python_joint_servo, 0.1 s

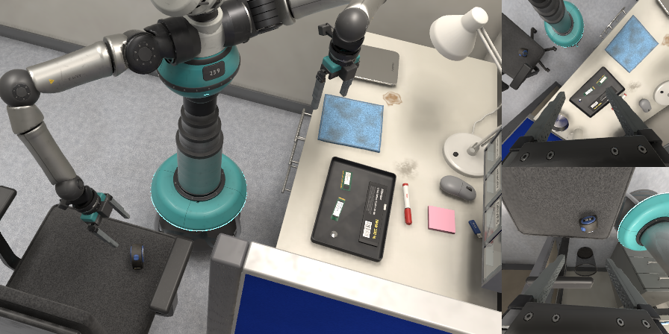R joints 34 96 -90 106 125 -21 -72, 226 -367 700, 25 37 -90, -72 69 8, 80. L joints 136 51 -107 108 122 -100 58, 338 186 1104, 0 0 -100, -5 100 0, 80. Torso joints 186. Camera 976 -497 2074, -46 34 -82, 49 87 8
right.servo_j([0.587, 1.669, -1.569, 1.852, 2.179, -0.361, -1.256])
right.gripper.move(0.080)
left.servo_j([2.368, 0.891, -1.862, 1.877, 2.138, -1.748, 1.018])
left.gripper.move(0.080)
torso.move(0.186)

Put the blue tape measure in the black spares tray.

right.servo_j([0.603, 1.561, -1.680, 1.679, 2.583, -0.371, -1.788])
left.servo_j([2.396, 0.974, -1.871, 1.912, 2.132, -1.798, 0.994])
